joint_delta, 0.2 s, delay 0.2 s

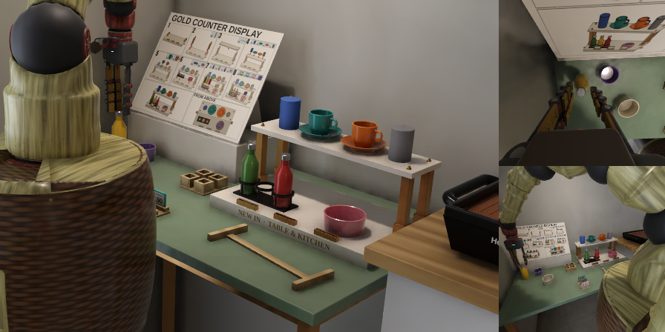R joints -27 47 22 57 0 54 43, 700 341 104, 0 0 -100, -27 -96 0, 38. Torso joints 263. Base. Camera -961 -854 635, 85 41 -32, 45 -89 5

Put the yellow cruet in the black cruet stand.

R500507506499500486500500 B500500500
